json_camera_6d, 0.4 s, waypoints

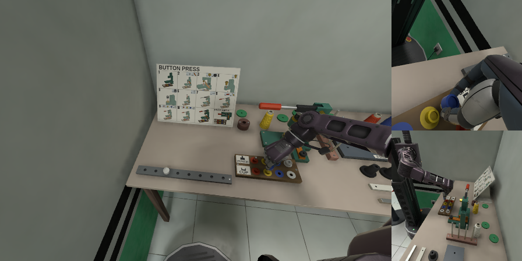R 279 133 581, 0 68 74, -92 30 -27, 9, tips 13 23 105, 14 53 106, 5 38 53, -8 35 48, -18 34 43. Base. Camera 601, 0 -67 -74
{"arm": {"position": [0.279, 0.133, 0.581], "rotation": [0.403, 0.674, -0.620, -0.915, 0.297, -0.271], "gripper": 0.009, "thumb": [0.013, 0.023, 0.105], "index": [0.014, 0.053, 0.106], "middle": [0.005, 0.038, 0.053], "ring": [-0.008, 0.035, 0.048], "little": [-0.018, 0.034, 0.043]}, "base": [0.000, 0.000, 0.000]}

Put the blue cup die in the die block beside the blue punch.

{"arm": {"position": [0.331, 0.148, 0.598], "rotation": [0.404, 0.671, -0.622, -0.915, 0.302, -0.269], "gripper": 0.000, "thumb": [0.014, 0.036, 0.102], "index": [0.015, 0.042, 0.102], "middle": [0.005, 0.038, 0.053], "ring": [-0.009, 0.035, 0.048], "little": [-0.017, 0.034, 0.044]}, "base": [0.000, 0.000, 0.000]}
